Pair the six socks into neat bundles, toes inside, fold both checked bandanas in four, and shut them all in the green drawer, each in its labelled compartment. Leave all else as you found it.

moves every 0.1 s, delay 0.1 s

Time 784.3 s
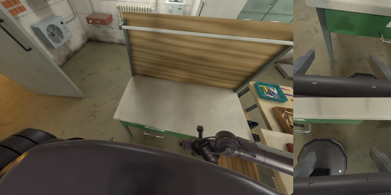C556 R557664276503597524600500490110e623566235 L448685284513569571598500483110e380592233 E512556

hold
L499500499
hold
L499500499
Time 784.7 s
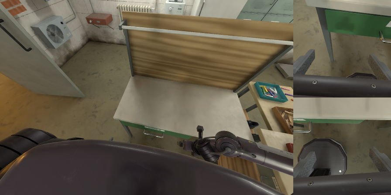C556 R557664276503597524600500490110e623566235 L448685284513569571598500483110e380592233 E512556

hold
hold
hold
hold
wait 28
done
